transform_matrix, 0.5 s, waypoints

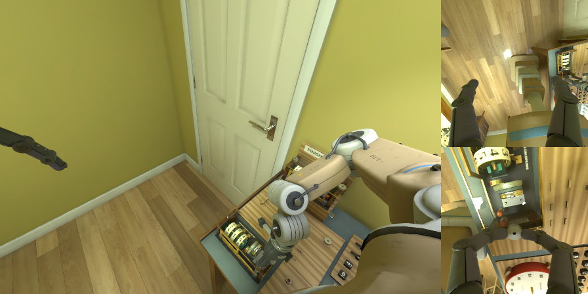R 184 -289 85, 0 0 -100, -3 -100 0, 20, tips 0 -19 129, 0 18 130. L 400 160 530, 0 0 -100, 0 -100 0, 126, tips 0 75 146, 0 -74 147. Base. Head -30 40. Camera 89 -44 739, 66 -38 -65, -50 -87 0
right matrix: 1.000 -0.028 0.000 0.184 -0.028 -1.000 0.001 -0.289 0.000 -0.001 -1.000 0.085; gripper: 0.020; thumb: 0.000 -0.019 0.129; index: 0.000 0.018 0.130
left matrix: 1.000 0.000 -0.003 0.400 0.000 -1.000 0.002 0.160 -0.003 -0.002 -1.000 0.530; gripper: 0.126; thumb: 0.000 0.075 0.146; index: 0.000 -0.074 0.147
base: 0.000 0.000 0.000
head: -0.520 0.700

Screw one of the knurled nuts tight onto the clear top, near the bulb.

right matrix: 0.413 -0.911 -0.003 0.184 -0.911 -0.413 0.003 -0.289 -0.004 0.002 -1.000 0.084; gripper: 0.005; thumb: 0.000 -0.012 0.125; index: 0.000 0.004 0.123
left matrix: 1.000 0.000 -0.002 0.400 0.000 -1.000 0.001 0.160 -0.002 -0.001 -1.000 0.530
head: -0.518 0.700
